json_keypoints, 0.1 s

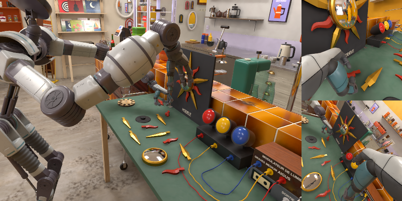R 811 -414 407, 8 -14 -99, 69 73 -5, 119, tips 21 -14 152, 30 130 154, 6 130 155. L 860 153 63, -3 -45 -89, -98 18 -5, 19, tips 24 -31 133, 26 -85 135, 8 -55 93. Base. Camera 572 -1304 707, 12 92 -38, 99 -12 2
{"right": {"points": [802.0, -397.4, 525.4, 763.4, -464.5, 410.4, 858.9, -363.7, 403.5], "thumb": [21.3, -13.6, 151.9], "index": [29.9, 129.6, 153.6], "middle": [5.8, 130.3, 154.5]}, "left": {"points": [864.1, 207.3, 170.4, 841.4, 156.7, 62.3, 879.3, 149.9, 64.4], "thumb": [24.2, -30.9, 133.0], "index": [25.5, -85.1, 135.1], "middle": [8.1, -54.6, 92.9]}, "base": [0.0, 0.0, 0.000]}

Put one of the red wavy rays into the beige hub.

{"right": {"points": [802.6, -397.3, 524.2, 763.9, -464.4, 409.2, 859.3, -363.6, 402.2], "thumb": [21.2, -13.5, 151.9], "index": [30.0, 129.5, 153.6]}, "left": {"points": [880.9, 201.3, 144.4, 857.1, 151.1, 36.2, 895.3, 143.5, 38.4], "thumb": [24.3, -30.6, 132.7], "index": [25.3, -84.4, 135.3], "middle": [8.1, -54.6, 92.3]}}
